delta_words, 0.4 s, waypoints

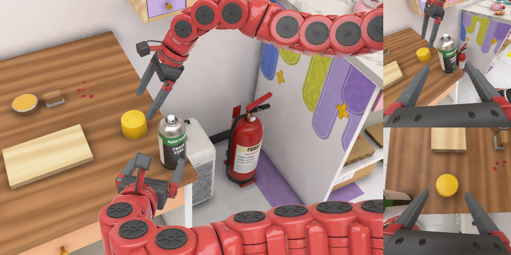R -119 714 712, -48 86 -18, -35 0 94, 80. L -68 658 485, 16 44 88, 98 0 -18, 80. Camera 803, 0 75 66, 100 0 0

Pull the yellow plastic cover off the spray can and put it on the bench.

R right 22 up 45 away 17 tipaway 0 L away 1 tipaway 0
